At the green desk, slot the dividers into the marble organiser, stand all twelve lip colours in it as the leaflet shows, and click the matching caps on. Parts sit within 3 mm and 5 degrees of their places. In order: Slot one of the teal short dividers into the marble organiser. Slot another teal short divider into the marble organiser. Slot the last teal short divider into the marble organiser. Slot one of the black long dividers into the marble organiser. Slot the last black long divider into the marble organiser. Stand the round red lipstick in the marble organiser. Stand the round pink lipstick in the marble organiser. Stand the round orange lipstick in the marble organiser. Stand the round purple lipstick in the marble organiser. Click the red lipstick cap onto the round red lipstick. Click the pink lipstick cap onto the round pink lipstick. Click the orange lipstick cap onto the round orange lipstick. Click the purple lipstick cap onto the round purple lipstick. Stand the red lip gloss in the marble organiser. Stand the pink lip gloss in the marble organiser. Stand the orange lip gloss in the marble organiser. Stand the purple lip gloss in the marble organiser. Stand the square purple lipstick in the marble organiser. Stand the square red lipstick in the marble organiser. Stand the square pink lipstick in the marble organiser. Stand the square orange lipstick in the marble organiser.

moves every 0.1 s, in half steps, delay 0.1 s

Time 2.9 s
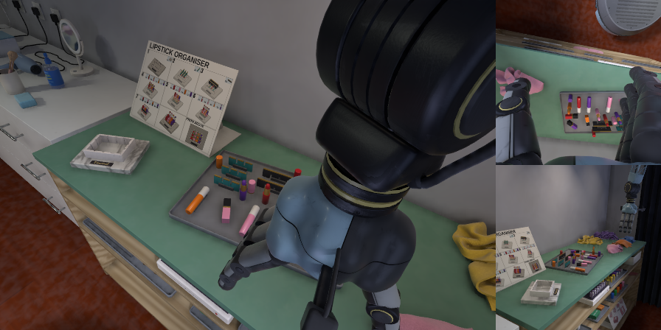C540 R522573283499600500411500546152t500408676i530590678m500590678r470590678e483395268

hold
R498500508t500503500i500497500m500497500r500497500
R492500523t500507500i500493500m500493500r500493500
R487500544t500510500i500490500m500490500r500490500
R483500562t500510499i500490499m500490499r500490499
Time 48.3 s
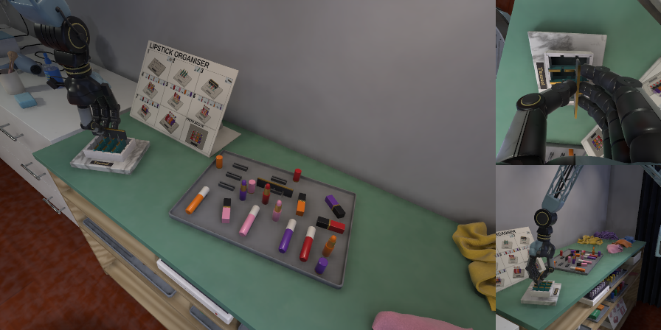C540 R395613424501599510511490599000t500486675i530510678m500509678r470509678e382445357

R500512502
R502510500500498500500
R500510500
R500512500
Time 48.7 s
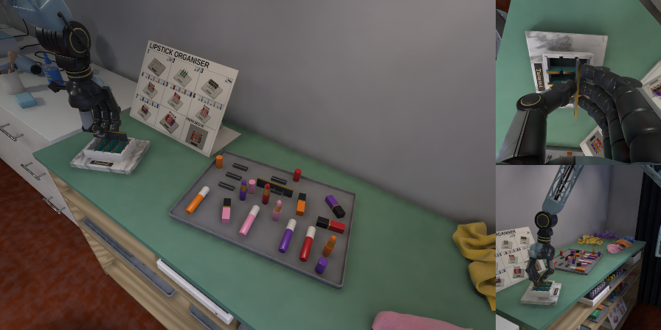C540 R395615424501599511510489599000t500486675i530510678m500509678r470509678e383447358

R500512500
R500510500
R500510500
R500510500
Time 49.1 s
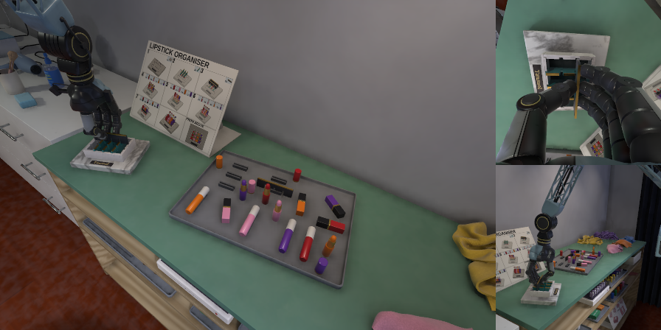C540 R395618424501599511510489599000t500486675i530510678m500509678r470509678e384448360

R500510500
R500510500
R500512498
R500512498
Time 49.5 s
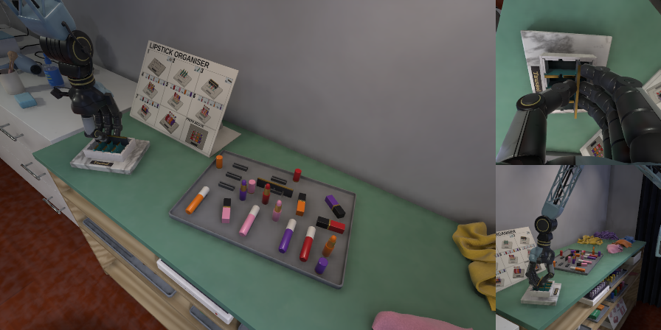C540 R395620424501599511510489599000t500486675i530510678m500509678r470509678e384450361

R502510500
hold
hold
hold
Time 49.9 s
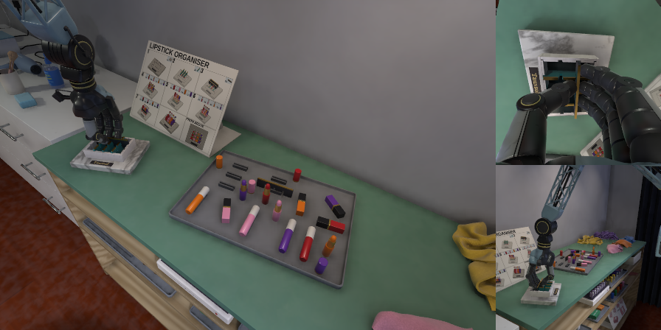C540 R395622424501599511510489599000t500486675i530510678m500509678r470509678e384452362

Rt500506498i500498500m500497499r500497499
Rt500501500i500499500m500499500r500499500
Rt500499500i500501500m500501500r500501500
hold
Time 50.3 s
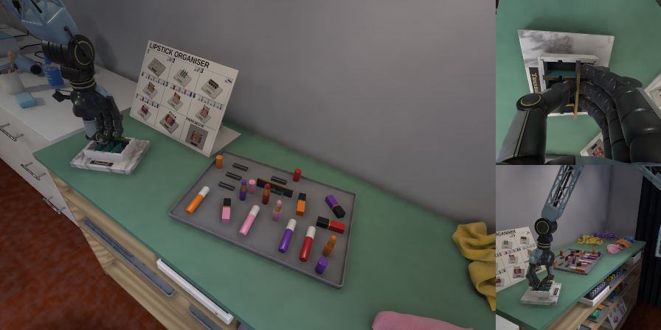C540 R395622424501599511510489599000t500486676i530510678m500510678r470509678e384452362

Rt500499500i500501500m500501500r500501500
Ri500501500m500501500r500501500
Rt500496500i500504500m500504500r500504500
hold
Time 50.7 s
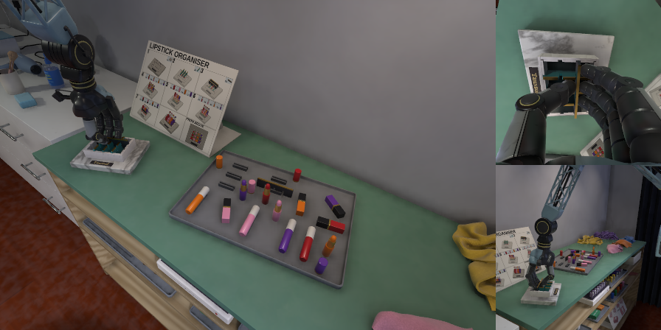C540 R395622424501599511510489599003t500484676i530511678m500511678r470510678e384452362

hold
hold
R500494498
R500478498e486486488
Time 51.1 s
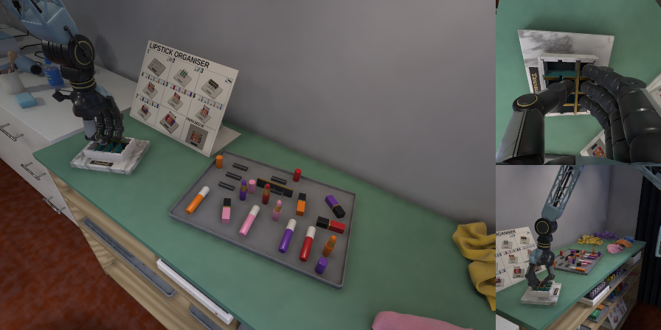C540 R395622424501599511510489599010t500481676i530515678m500514678r470514678e384452362

R511462497i500501500m500502500r500502500e492474482
R542458488500502500500t500501500e520468476
R579464480500504500500i500501500r500502500e549470477
R599476475500506500500i500501500e564478481
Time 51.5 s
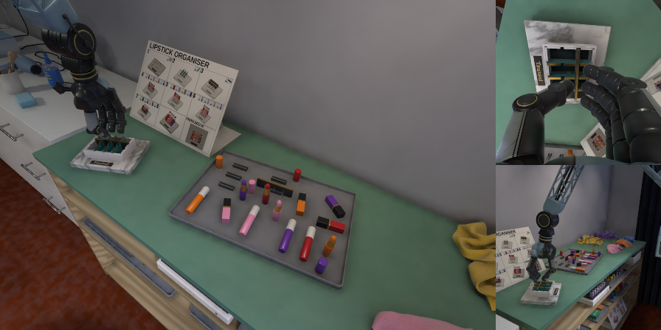C540 R401615422501599511511489599012t500481676i530516678m500516678r470515678e385446358

R603484474500508500500r500501500e570486484
R606492472498508500500e571492487
R608494473498506500500t500499500e569496486
R608496473500508500500
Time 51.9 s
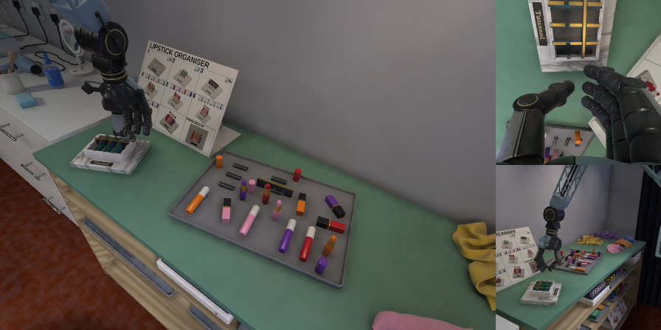C540 R424612416502599511516489598012t500482676i530516678m500516678r470516678e400443354

R606496472500510500500
R608498473498508500500
R608500473498508500500
R608500473500510500500
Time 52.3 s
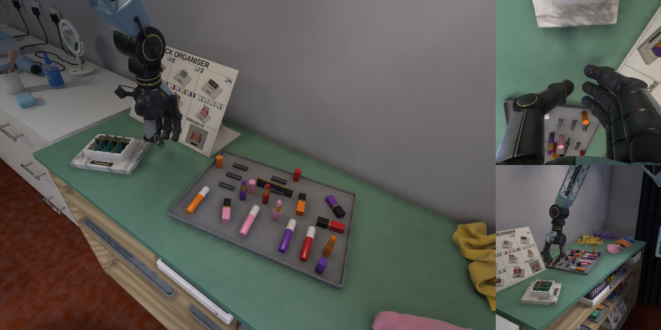C540 R447611410502599510522490597012t500481676i530516678m500516678r470517678e415443351

R607500475500510500500
R606502472500510500500
R606504472500508500500
R608504473500508500500
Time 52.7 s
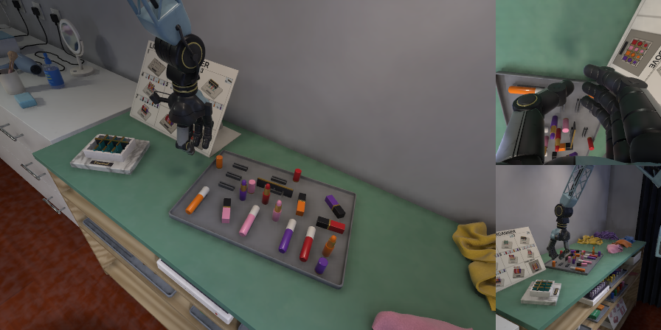C540 R471611404502599510529490595012t500481676i530516678m500516678r470517678e430445347

R608504473500510500500
R606506472500510498500e550522490
R605510474500508498500
R605512474500506500500
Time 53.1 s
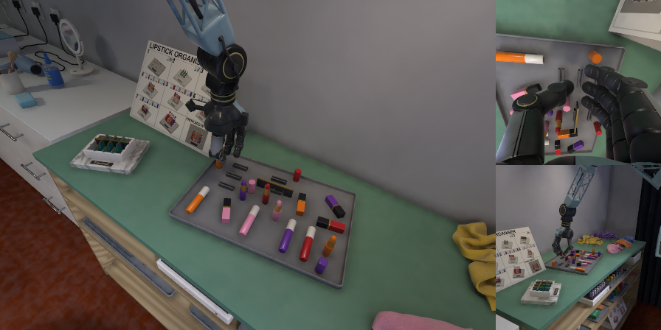C540 R494613398503599509535490593012t500481676i530516678m500516678r470517678e443449344

R604518472500506500500
R595526474500506498500
R579532480500506498500
R550534488
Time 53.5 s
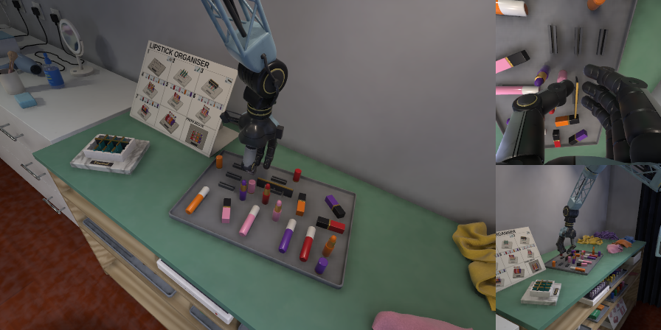C540 R516617393504600509539490591012t500481676i530516678m500516678r470517678e456457340

R524530494
R506516499
hold
hold
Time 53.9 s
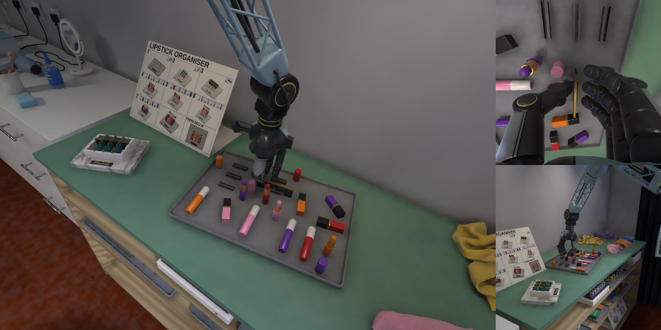C540 R521622392504600509540490591012t500481676i530517678m500516678r470517678e461463340

R499512496
R499524496
R499528498502500500500
R500524498
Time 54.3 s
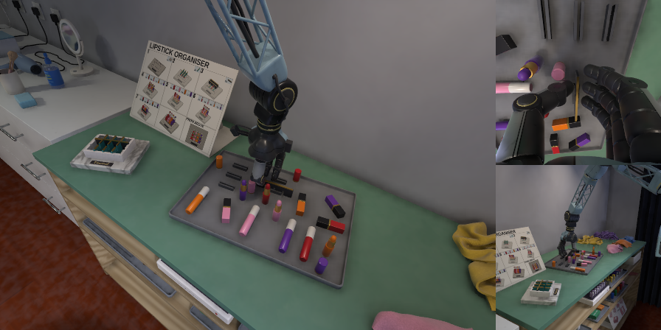C540 R521626391504599509540490591012t500481676i530517678m500516678r470517678e462465341

R500514498
hold
hold
hold
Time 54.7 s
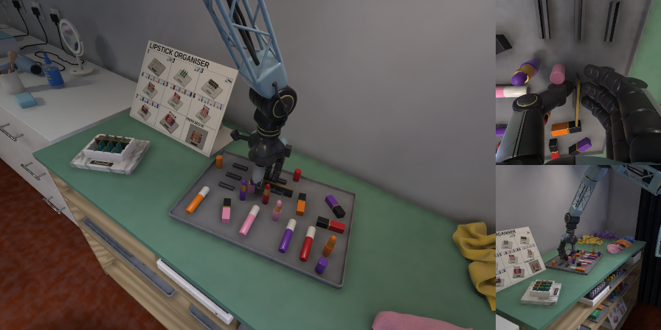C540 R521628391504599510540489591012t500481676i530517678m500516678r470517678e464467341

Rt500502500i500498500m500498500r500498500
Rt500505500i500495500m500495500r500495500
Ri500495500m500495500r500495500
Rt500505500i500495500m500494500r500494500
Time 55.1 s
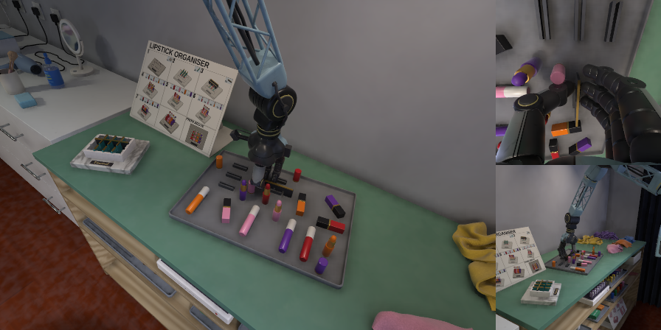C540 R521628391504599510540489591007t500483676i530514678m500514678r470514678e464467341

Rt500505500i500495500m500494500r500494500
Rt500502500i500495500
Rt500503498i500499499m500498499r500499499
Rt500507497i500499499m500497498r500497498
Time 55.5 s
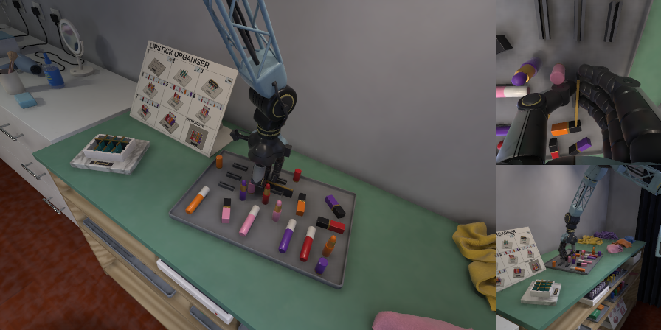C540 R521628391504599510540489591001t500486677i530508678m500510679r470510679e464467341

R500498500t500510495i500498498m500496497r500496497
R500480500
R496460501i500497499m500494498r500494498
R474440504500498500500t500508497m500493498
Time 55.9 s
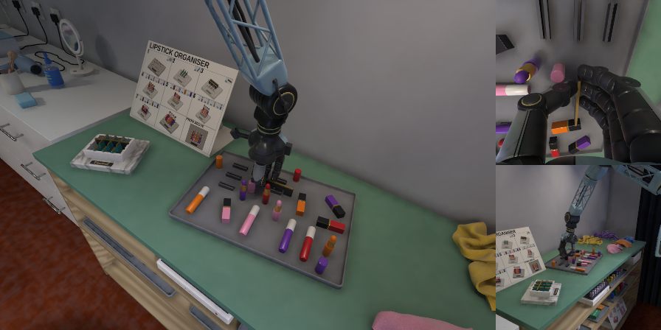C540 R521626391504599510540489591000t500488675i530507676m500511678r470510678e463466340

R448432510500496500500m500492497r500496499
R422442516498496500500m500491497r500499500
R405460520498494500500
R396472522500494500500
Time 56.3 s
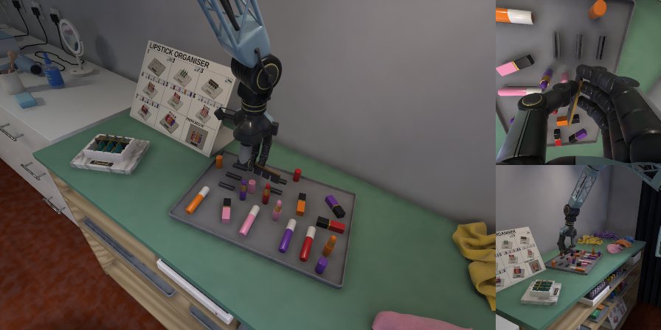C540 R508613394504599510537489592000t500489675i530505676m500511679r470507678e454454339

R394478521500494500500e430462516
R392482521498492500500
R390486522498492501500
R391488523500492502500
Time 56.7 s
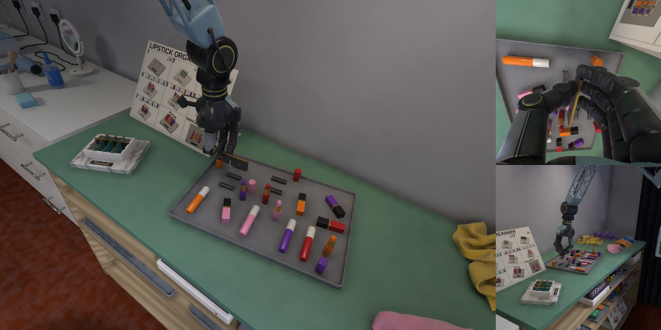C540 R484608399504599510532489594000t500489675i530505676m500511679r470507678e439445342

R392490521500492500500
R391492523500492500500
R390494522498492501500
R392494521498490501500m500490496r500498499
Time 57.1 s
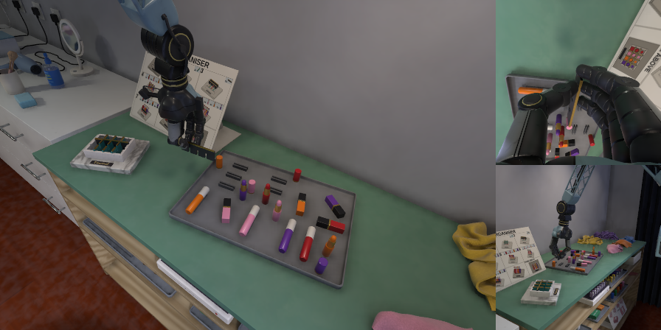C540 R460606403503599511527489596000t500489675i530505676m500511679r470507678e425440344

R392496521500490500500
R390498522500492500500
R390498522500492502500
R390498522500492502500
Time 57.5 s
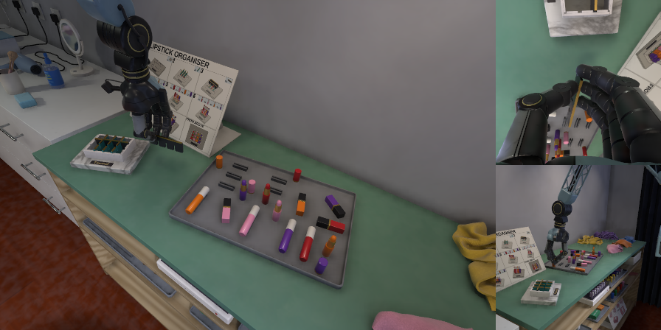C540 R436606408503599510520489597000t500489675i530505676m500511679r470507677e411437347

R392500521500492500500
R392504521500494500500
R392510521500494500500e422508514
R398518520500494500500
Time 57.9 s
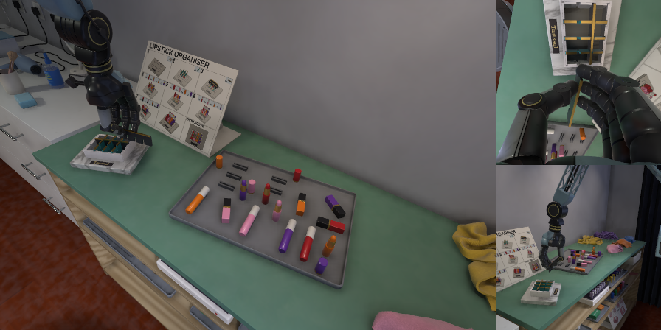C540 R412606413502599510515490598000t500489675i530505676m500511679r470507677e396437350

R411526517
R439532512502498500500
R469530507502498500500
R489518502
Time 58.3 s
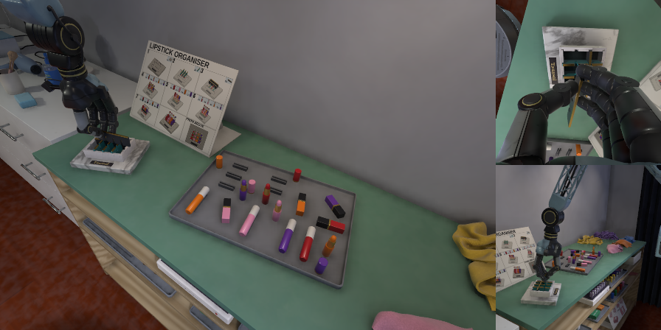C540 R396612416502599511512489599000t500489675i530505676m500511679r470507677e382441354

hold
hold
hold
hold
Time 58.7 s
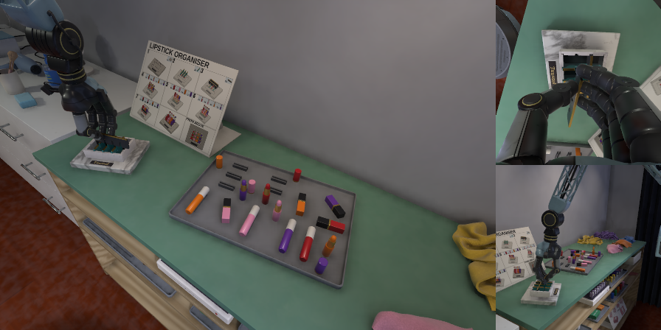C540 R395614416502599511512489599000t500489675i530505676m500511679r470507677e382443355

hold
R494496501502494500500m500489495r500499500
R485492501504488501500
R477492501508482500500
R471496499510478500500
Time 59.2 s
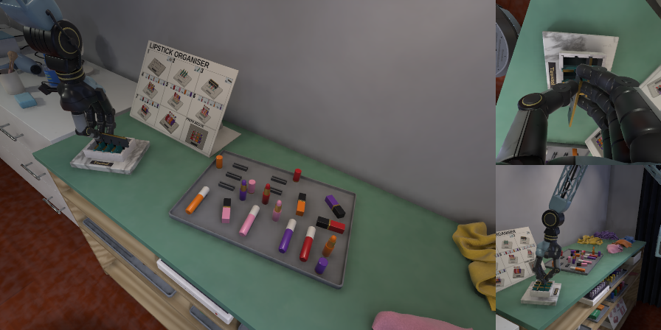C540 R394613417501599512508488599000t500488675i530505676m500511678r470508678e383442354

R476504498508482500500
R482506500506488499500
R490506500504492501500
R496502499
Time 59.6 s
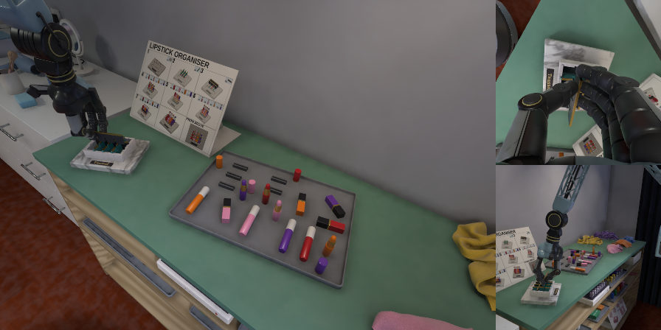C540 R388613417499598519494481598000t500488675i530505676m500511678r470508678e385441353

hold
hold
R500500500
R502504500498504500500
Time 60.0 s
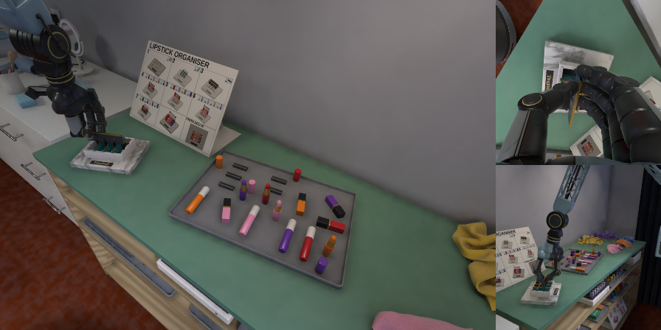C540 R388613417498598519493481598000t500488675i530505676m500511678r470508678e386441354

R501508502497506497500
R500510502497504497500
R498512500
R502512499
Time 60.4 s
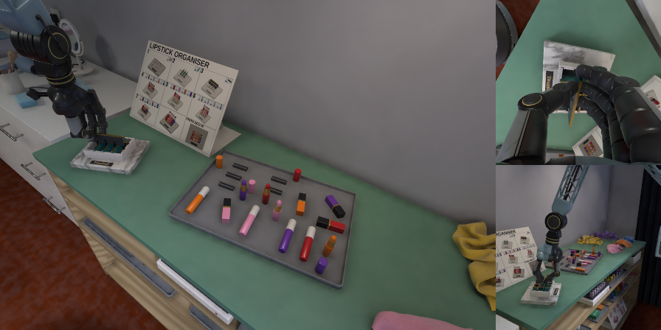C540 R388615417500598517495483598000t500488675i530505676m500511678r470508678e383442355

R502510500
R500510500
R500512500
R500512500
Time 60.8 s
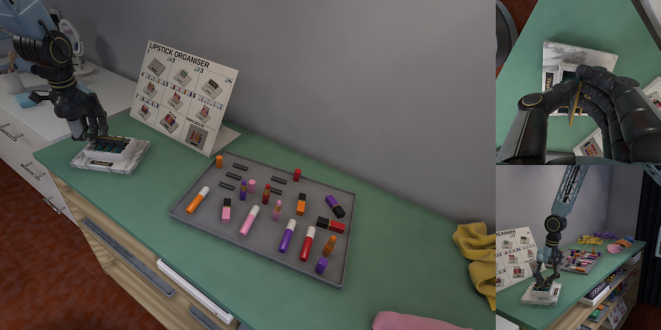C540 R388618417500599517496483598000t500488675i530505676m500511678r470508678e383444356

hold
hold
Rt500506498m500489495
hold
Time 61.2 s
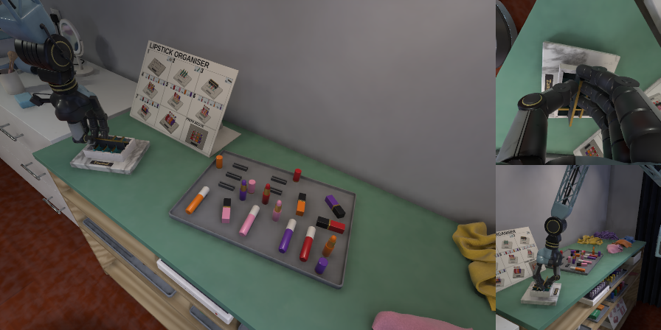C540 R388619417500599517496483598000t500488675i530505676m500511678r470508678e383446357

Rm500490496
Rt500503499m500496499r500499500
Rt500500499m500501500r500501500
Ri500501500
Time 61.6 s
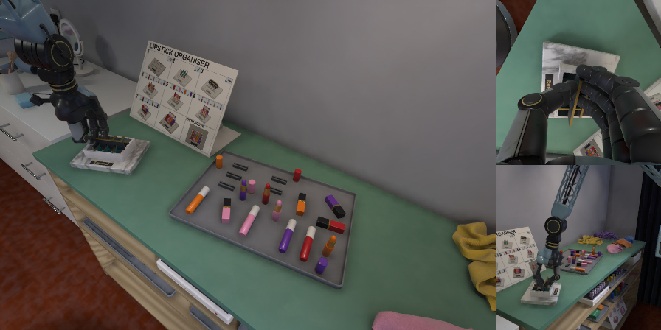C540 R388619417500599517496483598000t500488675i530505676m500511679r470508678e383445357

Rt500499500i500502500m500501500r500501500
Rt500499500r500502500
Rt500497500i500503500m500502500r500503500
Rt500494500i500507501m500505499r500507500
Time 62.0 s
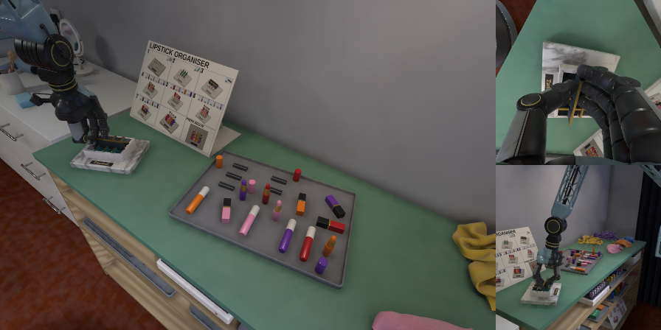C540 R388619417500599517496483598003t500486675i530506676m500513679r470509678e383445357

Rt500494500i500508501
Rt500496500i500507501m500503499r500505500
Rt500499501i500505501m500501500
R500492500
